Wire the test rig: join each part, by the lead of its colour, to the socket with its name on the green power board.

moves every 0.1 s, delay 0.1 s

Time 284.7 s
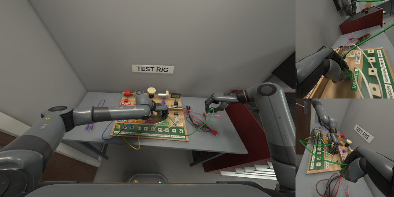C550 R584615328479597491423489563003t516535623i524556624m506553624r486543556e608604237 L526650336521596484415510447004t516464623i524444625m506444625r486457556e415587295 E500549

R465494531494496501500 Lt500501500i500498500m500498500
R456495526495496501500t502515496m500497499 L499495502t500501500i500498500m500497500
R453499514496497500500t503517494i499487495m500496498 L498490503t500504500i501493500m500494500r500501502
R453506495497497499500t503519493i499486494m500495497 L497481503t501510499i501488499m500490499r500501505
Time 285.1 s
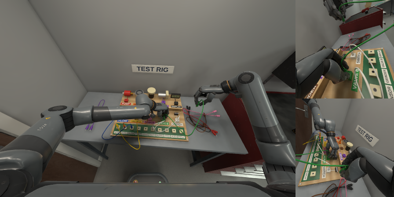C550 R570613339478596482420493559003t515535623i524556624m506554624r486543556e607602253 L526649337522596484416510447009t516467624i525441626m506442625r486457556e415586295 E500549

R457512478500499498500t504520492m500494497 L495473504i501491499r500503506
R463517466503501497500t503517494i499487495m500495498 L495465506t501505500m500495500r500502506
R469519459505503496500t503512496i499489496m500497499 L494461507r500501505
R474520457507504495500t503515495i499487495m500496498 L495458507t500499500i500501500r500500504
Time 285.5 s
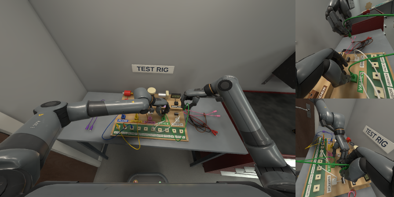C550 R552618332482597481419496558002t515536623i524556624m506554624r486543556e605606249 L524638339522596484416510447028t517476623i526431625m506432624r487460562e413580297 E500549

R478520460508504495500t503517494i499486494m500495497e494509451 L494459505t500499500i500501500
R485525471506503497500t503520493i499485494m500494497 L487462505499500501500
R491532484503502499500 L479467505499500502500
R496538494t503517494i499487495m500495498 L467477505499500503500e478477492
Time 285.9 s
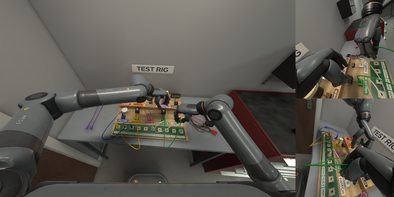C550 R543628316488599492422495562002t515536623i524556624m506554624r486543556e602610230 L520620342521596483415510447027t517475623i525432624m506432625r487460566e408571299 E500549

R499538499t503513496i499489496m500497499 L457487503498500504500e473479486
R500531500 L453492498499500505500e471482481
R500521500501500499500t503518493m500491495 L456497492499501505500
R500514499t503517494i499490497m500492496 L466499491499501505500
